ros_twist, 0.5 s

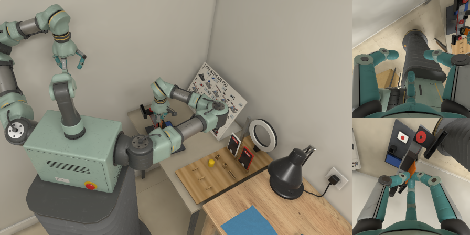R 449 -205 270, 13 3 -99, -52 85 -5, 1, tips 0 -11 146, 7 4 146, -6 3 146. L 364 170 571, -1 0 -100, 69 -72 -1, 59, tips 0 38 139, 32 -19 139, -32 -19 139. Base. Camera -520 -392 1340, 68 7 -73, 17 -98 6

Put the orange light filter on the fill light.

right_twist: {linear: {x: -0.013, y: -0.006, z: -0.009}, angular: {x: 0.00, y: 0.00, z: 0.00}}
right_gripper: {position: 0.000}
right_thumb: {thumb_x: -0.002, thumb_y: 0.001, thumb_z: -0.001}
right_index: {index_x: 0.002, index_y: -0.001, index_z: 0.000}
right_middle: {middle_x: -0.002, middle_y: -0.001, middle_z: -0.002}
left_twist: {linear: {x: 0.000, y: 0.000, z: 0.000}, angular: {x: 0.00, y: 0.00, z: 0.00}}
left_gripper: {position: 0.059}
left_thumb: {thumb_x: 0.000, thumb_y: 0.000, thumb_z: 0.000}
left_index: {index_x: 0.000, index_y: 0.000, index_z: 0.000}
left_middle: {middle_x: 0.000, middle_y: 0.000, middle_z: 0.000}
cmd_vel: {linear: {x: 0.000, y: 0.000}, angular: {z: 0.000}}
